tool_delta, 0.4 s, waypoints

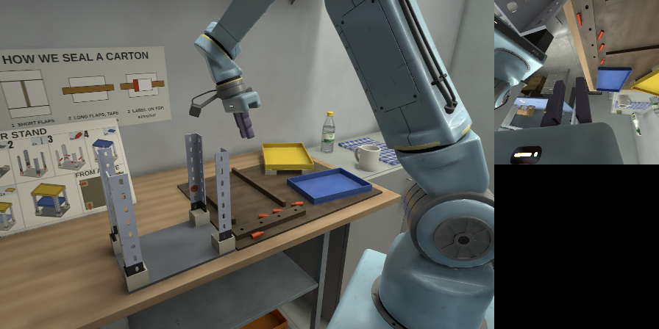R -7 199 684, 29 95 -8, -45 21 87, 18. Base. Camera 480, 0 38 93, 100 1 0

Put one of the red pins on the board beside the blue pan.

R389551609489544506500 B500500500
